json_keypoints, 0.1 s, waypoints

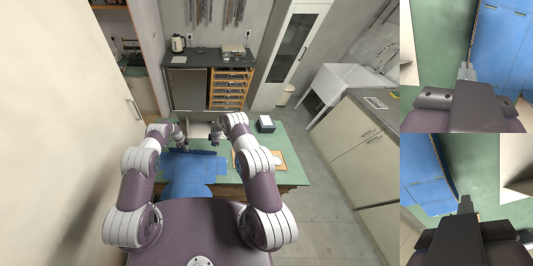R 560 -103 970, 9 -1 -100, 99 -11 9, 0. L 546 96 930, -2 -26 -96, -100 10 -1, 3. Base. Head 0 52. Camera 19 0 1791, 62 0 -79, 0 -100 0
{"right": {"points": [548.9, -101.3, 1089.8, 549.9, -101.7, 969.4, 569.7, -103.8, 971.3]}, "left": {"points": [548.6, 127.6, 1045.5, 534.9, 97.2, 929.7, 557.4, 95.0, 929.8]}, "base": [0.0, 0.0, 0.000], "head": [-0.001, 0.902]}

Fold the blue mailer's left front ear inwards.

{"right": {"points": [548.5, -100.6, 1090.2, 550.2, -101.6, 969.8, 570.0, -103.7, 971.7]}, "left": {"points": [548.1, 127.8, 1042.9, 535.7, 97.2, 927.1, 556.0, 95.2, 927.3]}, "base": [0.1, 0.6, 0.000], "head": [0.004, 0.901]}
